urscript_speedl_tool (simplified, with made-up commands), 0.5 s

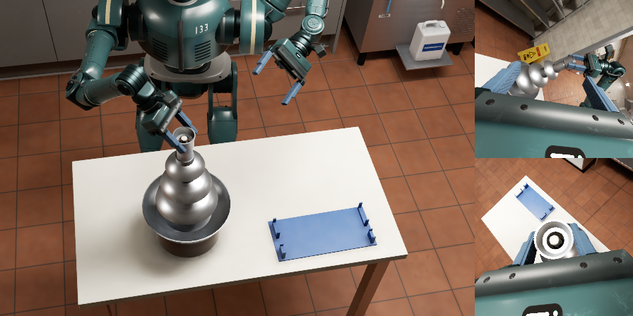R -78 1275 1021, 62 74 -26, -39 1 -92, 56. L 141 1238 1181, -53 25 -81, -68 -69 23, 110. Base. Camera 2470, 3 80 60, 100 -4 0

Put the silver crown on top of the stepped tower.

right: speedl(in_tool([-0.013, -0.002, 0.014, 0.00, 0.00, 0.00]), a=5)
right: rq_move(148)
left: speedl(in_tool([0.000, 0.000, 0.000, 0.00, 0.00, 0.00]), a=5)
left: rq_move(0)
set_base([0.000, 0.000, 0.000])
